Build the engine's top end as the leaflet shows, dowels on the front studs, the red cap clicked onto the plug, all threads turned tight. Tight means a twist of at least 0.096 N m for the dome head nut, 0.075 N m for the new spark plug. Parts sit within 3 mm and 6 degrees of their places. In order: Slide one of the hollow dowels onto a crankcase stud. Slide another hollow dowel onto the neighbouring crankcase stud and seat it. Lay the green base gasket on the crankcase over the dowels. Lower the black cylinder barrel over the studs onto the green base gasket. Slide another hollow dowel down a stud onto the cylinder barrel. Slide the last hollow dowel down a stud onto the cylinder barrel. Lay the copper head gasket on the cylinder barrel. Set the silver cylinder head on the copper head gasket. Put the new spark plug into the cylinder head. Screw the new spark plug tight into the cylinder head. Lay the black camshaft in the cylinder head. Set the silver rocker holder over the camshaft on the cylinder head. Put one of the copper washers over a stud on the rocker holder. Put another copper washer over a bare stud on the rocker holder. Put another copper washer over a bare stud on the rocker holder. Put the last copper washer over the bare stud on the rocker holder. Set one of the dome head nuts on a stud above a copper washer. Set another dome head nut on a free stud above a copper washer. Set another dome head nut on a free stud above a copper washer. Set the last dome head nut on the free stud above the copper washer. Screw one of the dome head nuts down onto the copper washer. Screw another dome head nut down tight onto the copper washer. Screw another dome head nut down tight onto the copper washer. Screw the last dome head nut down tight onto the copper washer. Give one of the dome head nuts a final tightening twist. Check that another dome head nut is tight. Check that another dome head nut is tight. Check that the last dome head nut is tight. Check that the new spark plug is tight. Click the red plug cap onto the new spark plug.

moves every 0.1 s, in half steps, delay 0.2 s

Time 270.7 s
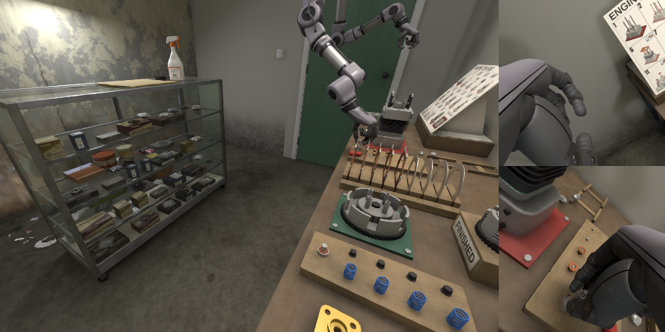C527 R612574446505600497589494455007t515535625i521556626m505558625r489540567l473538560e561467505 L730488603500600500414500551010t516471608i522436610m505456574r489460566l473462559e645472652

R500502500t500500499m500495500
Rt501507498i500495499m500499499r500500499l500500499
Rt501514495i499492497m500497497r500500497l500500497
Rt502517495i499491497m500496497
R500498500m500495497r500500497l500500497
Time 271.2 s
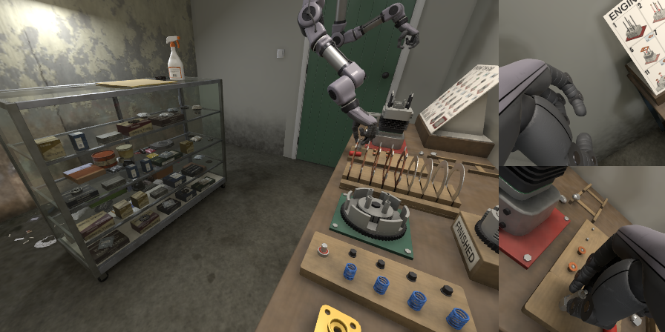C527 R612574446505600497589494455003t515536624i521555626m505554625r489540565l473538559e561467505 L730488603500600500414500551010t516471608i522436610m505456574r489460566l473462559e645472652

R502492499i499491496m500494497r500500497l500500498
R500486500i499490496r500500497l500500498
R500482500r500500497l500500498
R498480501t502515495r500500497l500500498
R500478500l500501498
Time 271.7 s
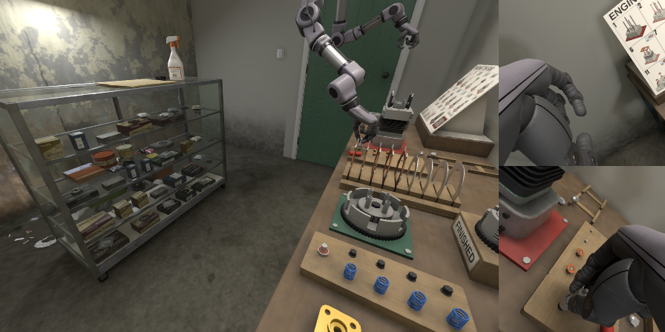C527 R612571446505600497589494455002t515537624i521555626m505554625r489540561l473538555e558467506 L730488603500600500414500551010t516471608i522436610m505456574r489460566l473462559e645472652

R500482500t502516494i499489496r500501497l500501498
Rm500493497l500501498
Rl500501498
Rt502517494m500493496r500501499
Rl500501499
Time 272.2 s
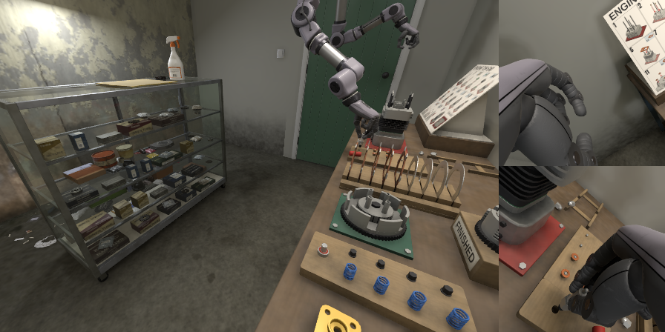C527 R612568446505600497589494455002t515538624i521555626m505554625r488541557l472539552e555467508 L730488603500600500414500551010t516471608i522436610m505456574r489460566l473462559e645472652

Rr500502499
hold
hold
hold
R505492502500496500500
R509482505501490502500
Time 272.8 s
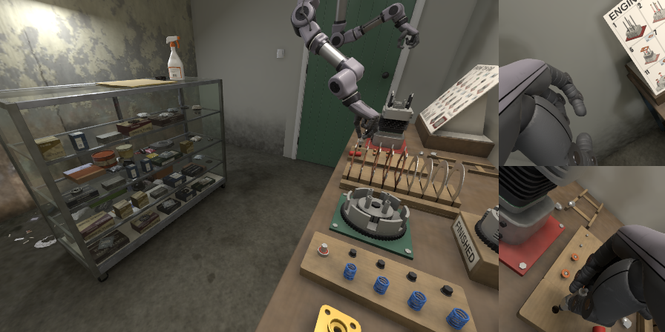C527 R612568446505600497589494455002t515538624i521555626m505554625r488543556l472540551e555467508 L730488603500600500414500551010t516471608i522436610m505456574r489460566l473462559e645472652

R515466504500484504500
R523450507501476506500
R533432509504468509500
R541418512505460511500i499488495
R548414513502452510500t503519493i499487495m500492497
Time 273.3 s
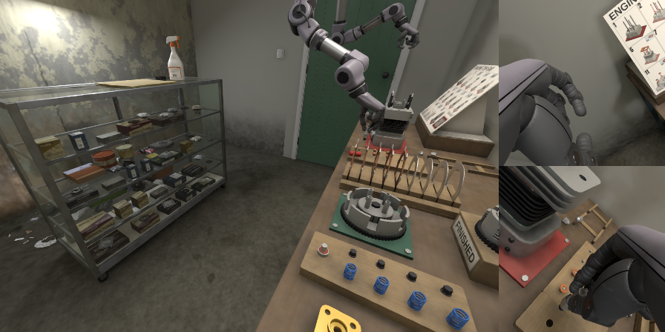C527 R617557448500600499596499473002t515538624i521555626m505554625r488543556l472540551e550465507 L730488603500600500414500551010t516471608i522436610m505456574r489460566l473462559e645472652

R552416516504444509500
R552432516506438508500m500492496
R552446516507436506500
R547450515505436502500
R545450512506436499500
